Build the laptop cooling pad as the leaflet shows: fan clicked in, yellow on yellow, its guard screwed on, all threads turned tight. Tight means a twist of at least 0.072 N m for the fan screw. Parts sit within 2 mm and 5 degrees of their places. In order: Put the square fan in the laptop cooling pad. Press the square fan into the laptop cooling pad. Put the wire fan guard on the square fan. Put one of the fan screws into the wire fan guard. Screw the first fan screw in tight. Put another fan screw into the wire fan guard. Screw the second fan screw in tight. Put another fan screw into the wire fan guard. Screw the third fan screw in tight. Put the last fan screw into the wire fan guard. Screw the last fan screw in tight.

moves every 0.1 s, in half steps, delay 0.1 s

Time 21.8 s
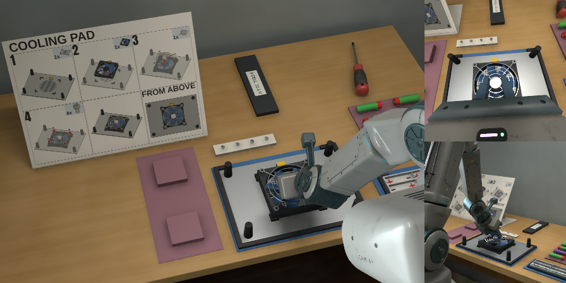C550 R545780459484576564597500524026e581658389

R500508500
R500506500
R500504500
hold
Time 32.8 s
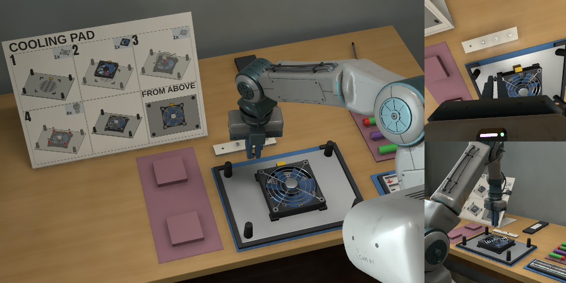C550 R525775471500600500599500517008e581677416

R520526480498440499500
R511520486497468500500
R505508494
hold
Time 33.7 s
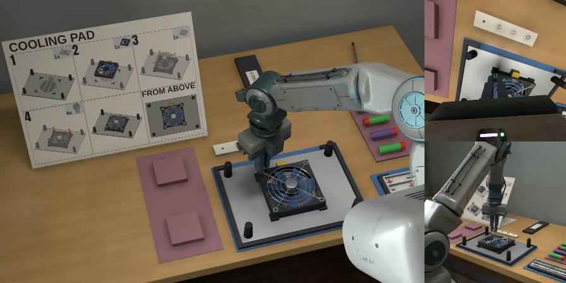C550 R529780467500600499581501559008e587677417

R500500500500500500500
hold
hold
R500504500
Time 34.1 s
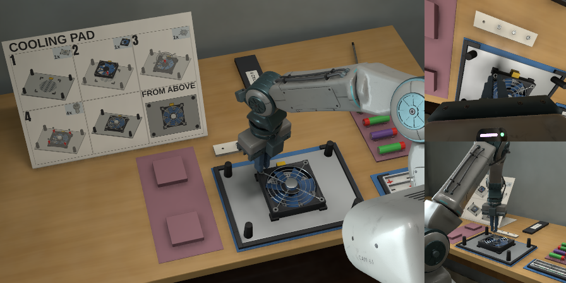C550 R529780467500600500581500559008e587677416

R500508500
R500508500
R500504500
R501504498
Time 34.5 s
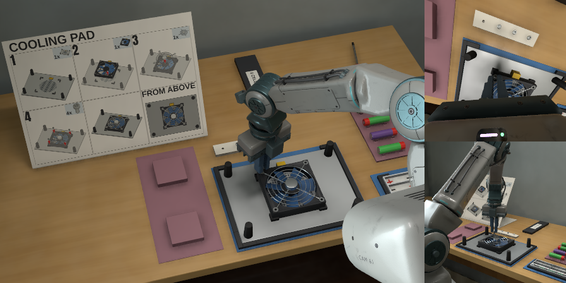C550 R529781467500600500581500559008e586678417

hold
R501504498
R501504498
R500506500
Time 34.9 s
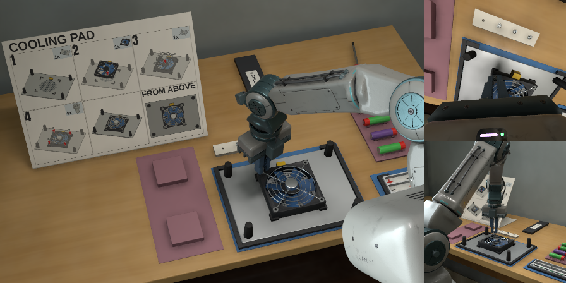C550 R529782466500600500581500559008e586678417

R500506500
R500506500
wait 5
R500504500
R500502500
hold
hold
R500502503
hold
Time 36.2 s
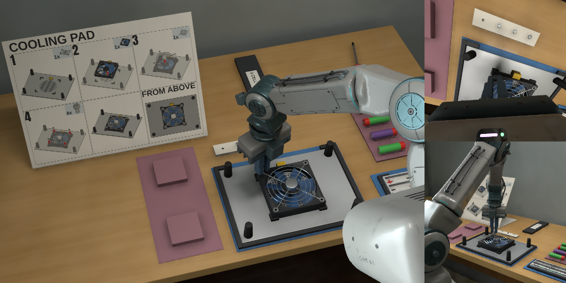C550 R529782466500600500581500559008e586678417

R500504503
R500504500
hold
R501502498
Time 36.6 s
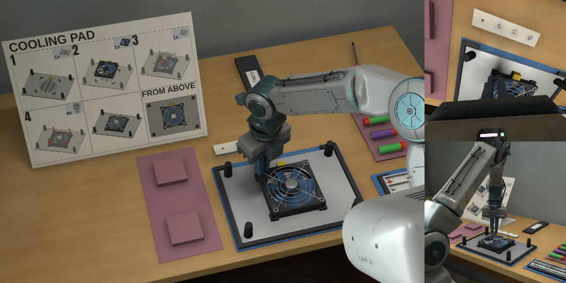C550 R529783467500600500581500559008e586678418

R500502500
hold
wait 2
R500504500
R500508500
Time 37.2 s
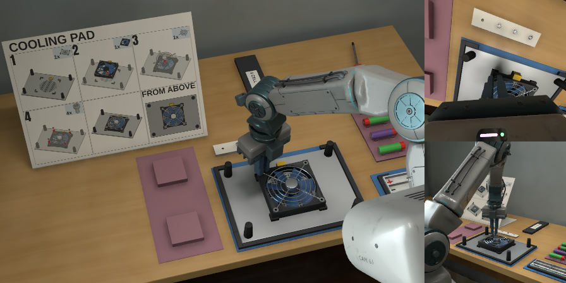C550 R529783467500600500581500559008e586679418

hold
hold
R501504498500546500500
R501504498500592500500
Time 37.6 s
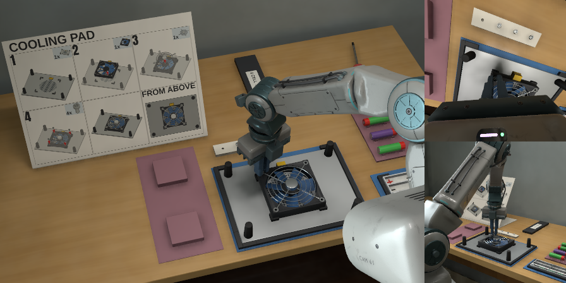C550 R529783467500600500581500559008e586679418

R501502498500614500500
R501502498500616500500
R503502500500618500500
R503502500498618499500
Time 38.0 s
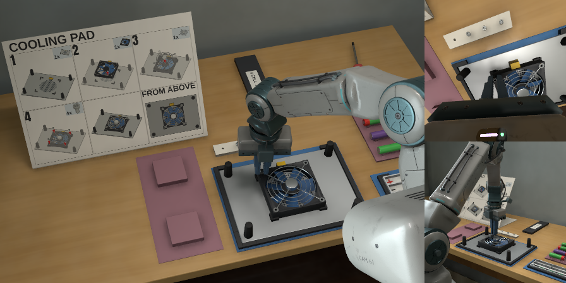C550 R529783467499600500600501492008e581676414

R503500500498616499500
R502500501500616500500e460492477
R500500500501616498500
R502500501501616498500
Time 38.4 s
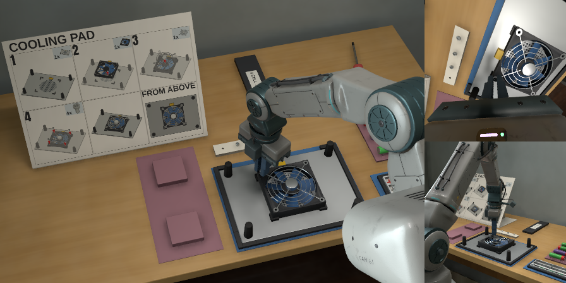C550 R529784467499600500560500420008e574674410

R502500501500616500500
R502500501500616500500
R502500501500616500500
R502500501500608500500
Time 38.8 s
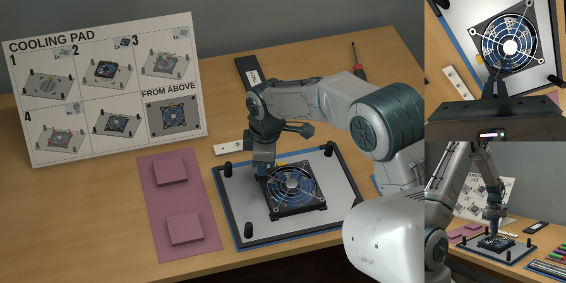C550 R529784467500600500482500402008e567674406

R502500501501570498500
R502500501501528498500
hold
hold
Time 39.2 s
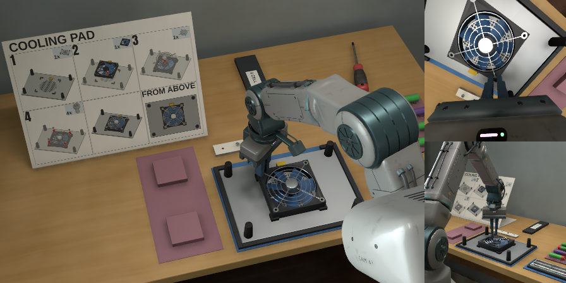C550 R529784467500600500435500424008e563674404

R502500501500546500500
R503500500502592501500
R503500500502614501500
R501500498500616500500
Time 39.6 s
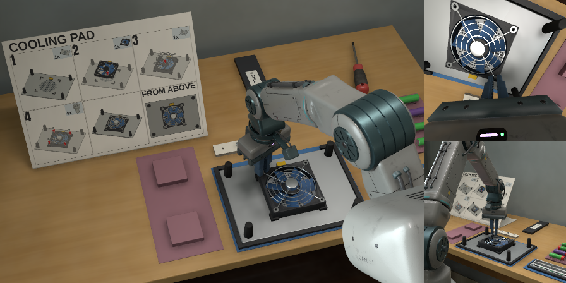C550 R529784467500600500415500448008e561674402

R503500500500616500500
R503500500500616500500e462510478
R504500498500616500500
R504500498501616498500
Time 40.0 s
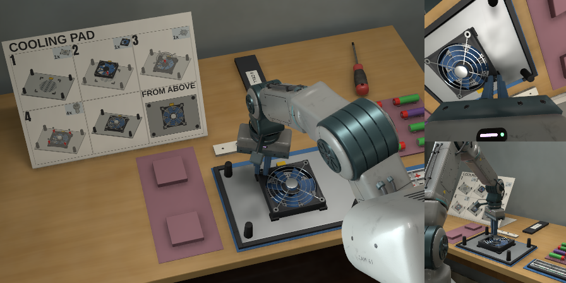C550 R529784467499600500404499528008e554675398

R504500498501616498500
R504500498500616500500
R504500498500616500500
R504500498500616500500
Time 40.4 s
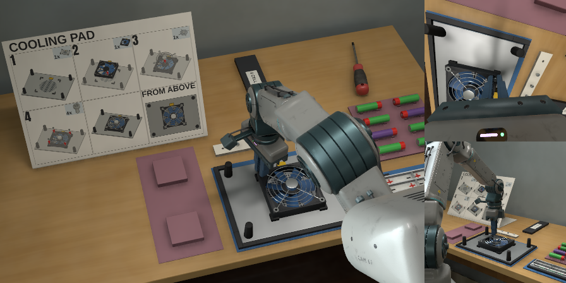C550 R529784466500600500456500590008e547678394

R504500498500616500500
R504500498500616500500
R504498498501616498500e460524479
R504498498501616498500
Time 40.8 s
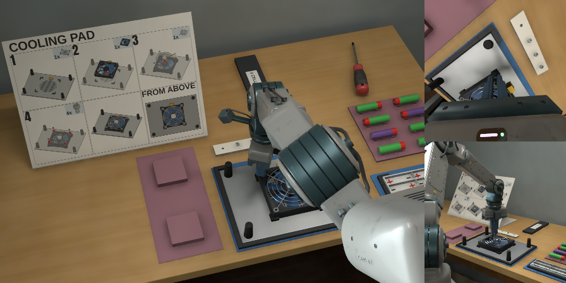C550 R529784466499600500536500593008e540681391

R504498498500614500500
R504500498500604500500
R504498498498566499500
hold
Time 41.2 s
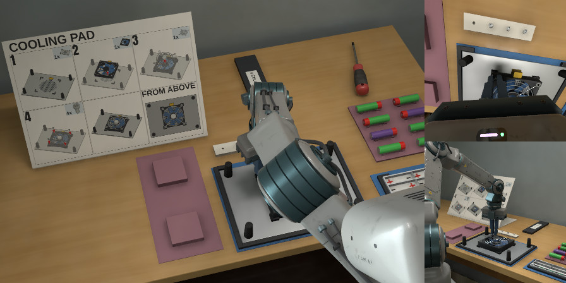C550 R529784467499600500592501539008e533686388

hold
hold
R502498497500500500510
R502498497500500500507
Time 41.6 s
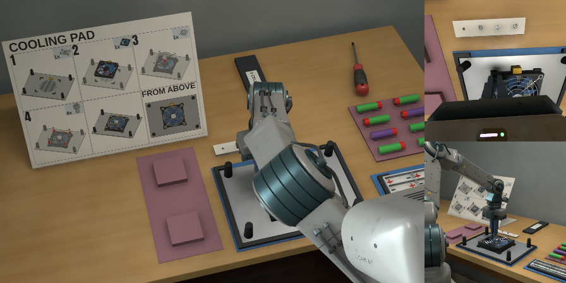C550 R529784466500600500596500528008e533687388

hold
hold
R501502498498474499500
R503500500498430499500
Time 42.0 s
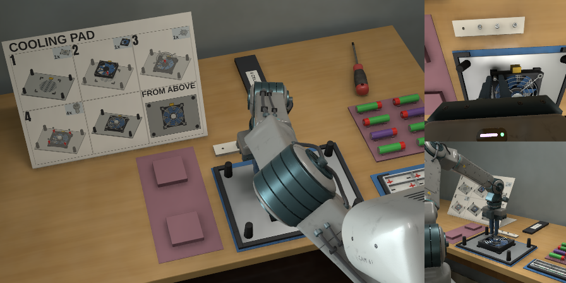C550 R529784466500600500596500528015e533687387

R502500501500396500500e524480511
R500498500500384500500
R498500499500384500500
R499500502500384500500
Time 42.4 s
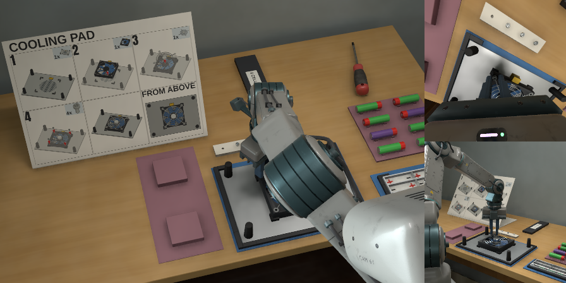C550 R529784466500600500561500579015e537683389

R502500501498384499500
R500498500498384499500
R500498500500384500500
R500500500500384500500
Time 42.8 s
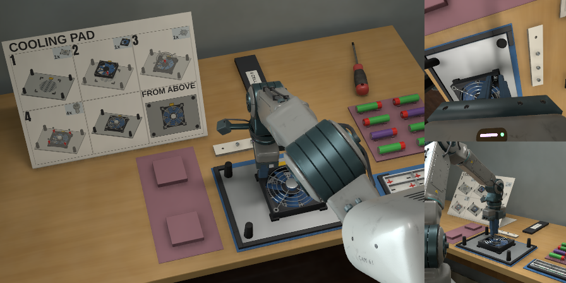C550 R529784466500600500483500599015e544679393

R500500500498384499500
R500500500498384499500e529492518
R502498501498384499500
R501500498498384499500
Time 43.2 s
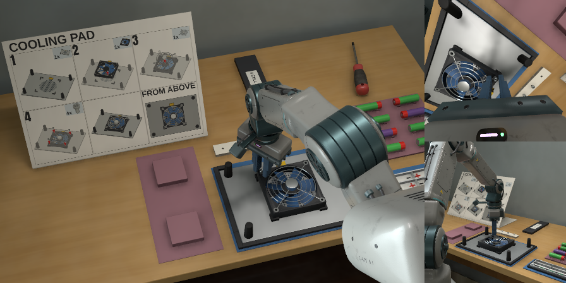C550 R529784466500600500415500553015e552676397

R500500500499384502500
R500500500499384502500
R502498501500384500500
R500500500498384499500e525498517
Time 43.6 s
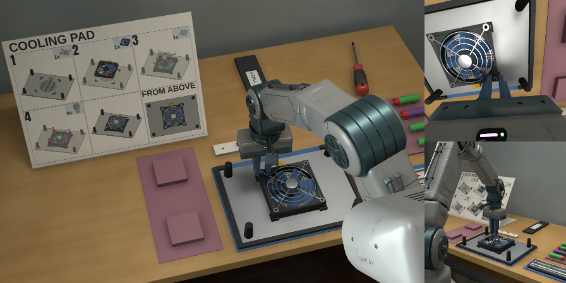C550 R529784466500600500404500473015e559674401

R500500500498384499500
R500500500500384500500
R500500500500384500500
R500500500500384500500
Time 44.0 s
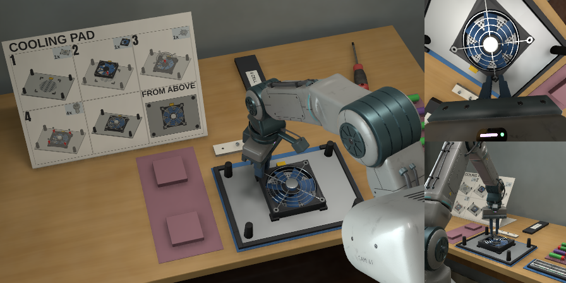C550 R529784466500600500455500411015e565674404

R500500500500384500500
R500498500500384500500
R500498500500384500500
R500500500500384500500
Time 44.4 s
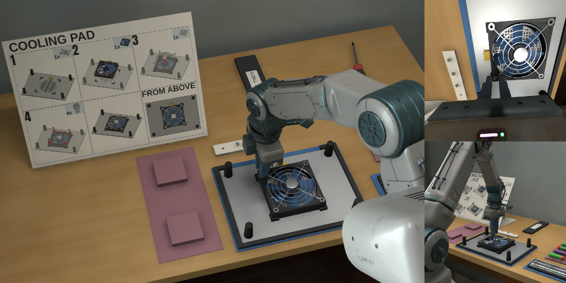C550 R529783466500600500536500407015e572674409

R500500500498386499500e525506517
R500500500500386500500
R499500502500384500500
R502500501500384500500
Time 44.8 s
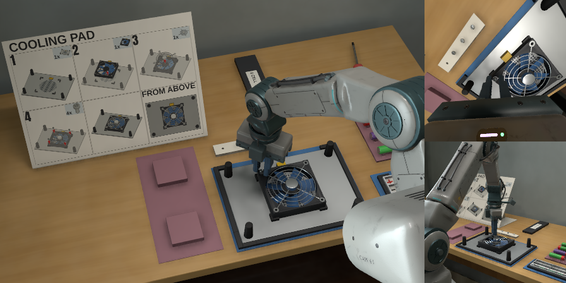C550 R529783467500600500593500463015e578675412

R500500500500386500500
R500500500500388500500
R500500500500414500500
R500500500500456500500
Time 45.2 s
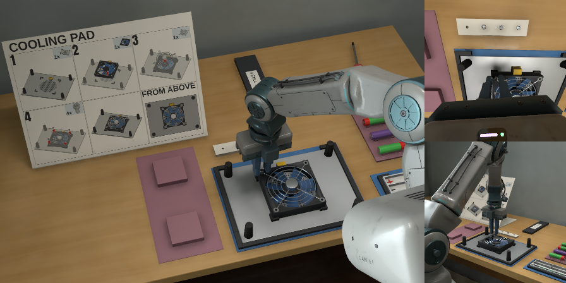C550 R529783467500600500590500543015e585678417

hold
hold
R500500500500502500485
hold
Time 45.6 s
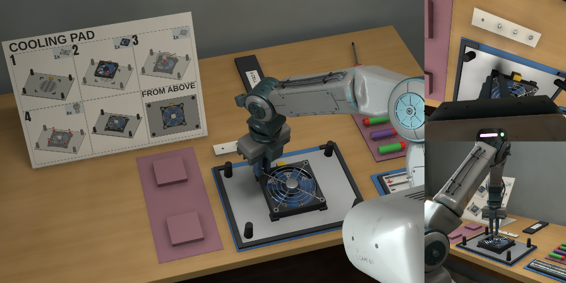C550 R529783467500600500580500559015e586679418

hold
hold
hold
hold
hold
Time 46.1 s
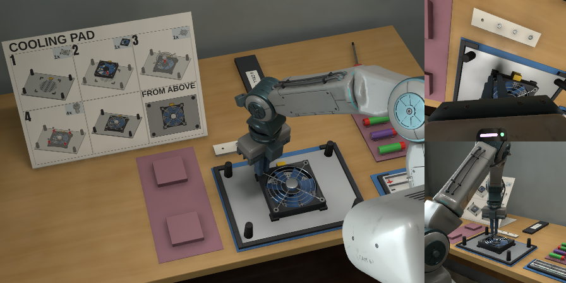C550 R529783467500600500581500559007e586679418

hold
R500500500500546500500
R500500500499592502500
R500500500500614500500
R500500500500616500500e463486476
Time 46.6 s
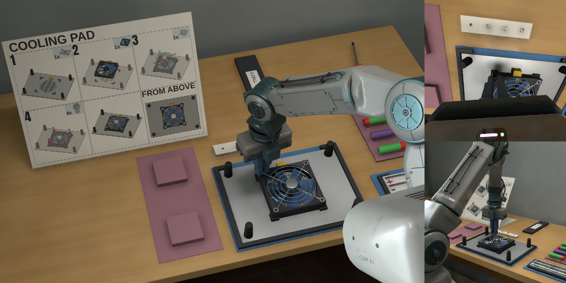C550 R529783467500600500595500531007e584678416

R500500500500616500500
R500500500500616500500
R500500500500616500500
R500500500500616500500
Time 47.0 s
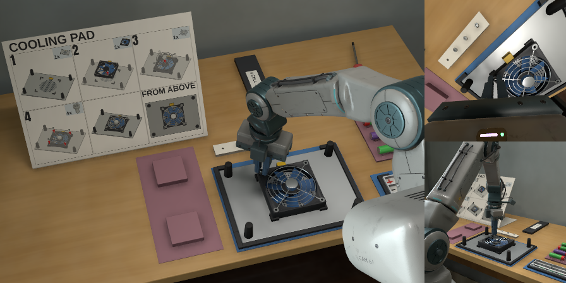C550 R529783467500600500587500451007e577675412

R500500500500616500500
R500500500501616498500
R500500500501616498500
R500500500500616500500
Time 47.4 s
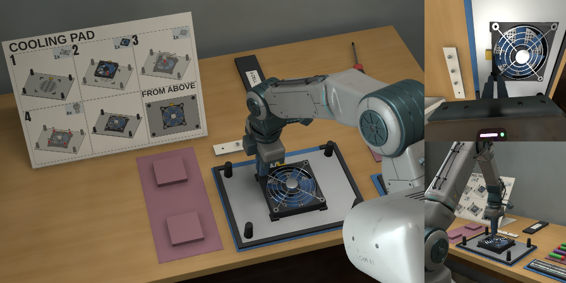C550 R529783467500600500523500403007e571674408

R500500500502616501500e463500479
R500500500502616501500
R499500502500616500500
R499500502500616500500
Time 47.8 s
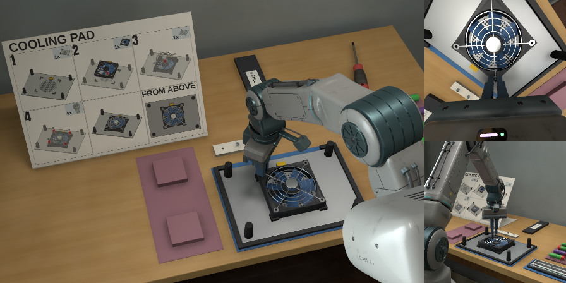C550 R529783466500600500443500418007e564674404

R500500503500616500500
R500500503502616501500
R502500501503616500500
R502500501503616500500
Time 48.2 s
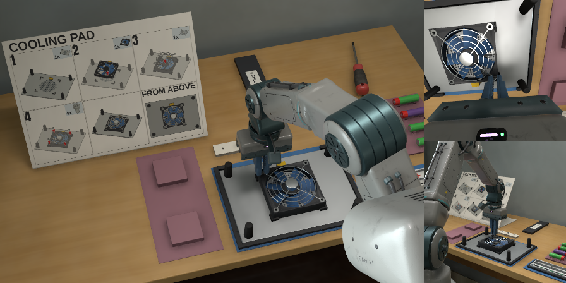C550 R529784466500600499401500487007e557675400

R502500501500616500500
R502500501500616500500e460514479
R502500501501616498500
R502500501503616500500
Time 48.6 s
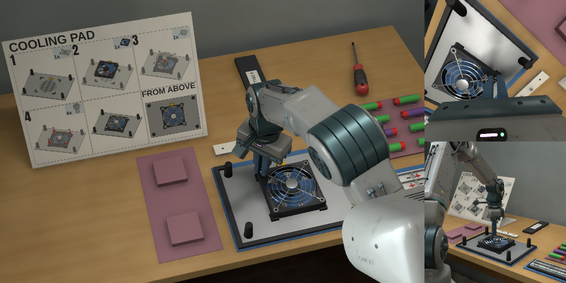C550 R529784466500600499423500564007e550677397

R502500501503616500500
R502500501502616501500
R503500500500616500500
R503500500500616500500
